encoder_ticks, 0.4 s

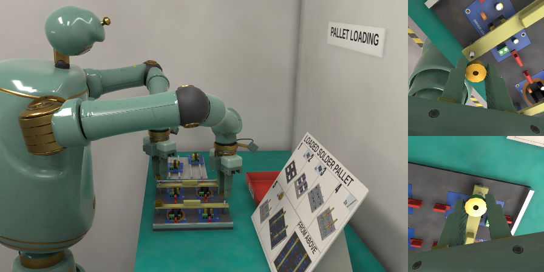R joints 111 8 -117 79 -96 80 -157, 533 -25 76, 0 0 -100, 33 -94 0, 25. L joints 107 39 -110 133 109 -89 157, 355 138 76, 0 0 -100, 59 -80 0, 24. Torso joints 266. Base. Camera 263 -1253 611, 16 95 -28, 99 -16 1
3312,2136,715,2945,954,2954,266,25,3263,2493,799,3560,3286,1032,3830,24,266,0,0,2048

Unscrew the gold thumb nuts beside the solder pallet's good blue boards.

3260,2040,715,2830,954,2953,259,0,3215,2387,793,3513,3238,1050,3893,0,265,0,0,2048
